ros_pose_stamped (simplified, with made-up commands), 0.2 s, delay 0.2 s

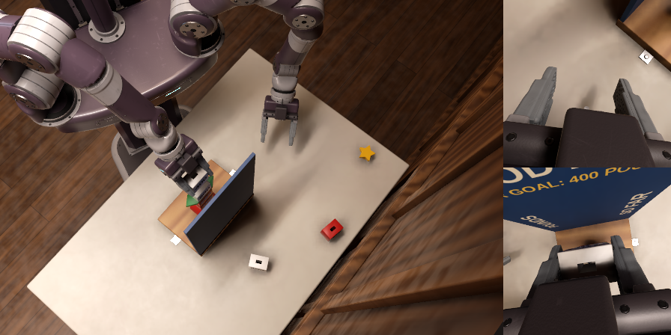R 366 27 301, 47 19 -86, 38 -93 0, 56. L 298 298 89, 58 -41 -71, -57 -82 0, 71. Base. Camera 714 -28 1487, -25 15 -96, 47 88 1
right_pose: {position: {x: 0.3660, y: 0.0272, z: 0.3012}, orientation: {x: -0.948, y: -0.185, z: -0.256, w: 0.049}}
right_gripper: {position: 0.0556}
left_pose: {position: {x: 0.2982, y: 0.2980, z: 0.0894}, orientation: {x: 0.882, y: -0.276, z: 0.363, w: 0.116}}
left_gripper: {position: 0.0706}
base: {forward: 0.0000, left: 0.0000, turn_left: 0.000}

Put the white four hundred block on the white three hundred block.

right_pose: {position: {x: 0.3646, y: 0.0272, z: 0.2901}, orientation: {x: -0.948, y: -0.185, z: -0.255, w: 0.049}}
right_gripper: {position: 0.0491}
left_pose: {position: {x: 0.2984, y: 0.2978, z: 0.0894}, orientation: {x: 0.882, y: -0.276, z: 0.363, w: 0.116}}
base: {forward: 0.0001, left: -0.0001, turn_left: 0.000}
